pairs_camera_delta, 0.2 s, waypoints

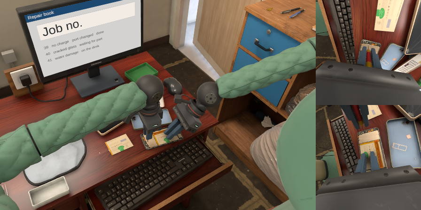R 40 106 1027, -65 68 33, -37 -67 64, 13. L -35 100 978, -4 70 71, -38 -67 64, 13. Base. Camera 824, 4 -70 -71

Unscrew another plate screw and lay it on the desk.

R: position x=+0 y=+4 z=+3 rotation rx=+0.4 ry=+0.7 rz=-1.0 grip=+1 | L: position x=-1 y=+3 z=+2 rotation rx=+1.4 ry=-20.9 rz=-21.4 grip=-13 | base forward=+0 left=+0 turn_left=+0.0
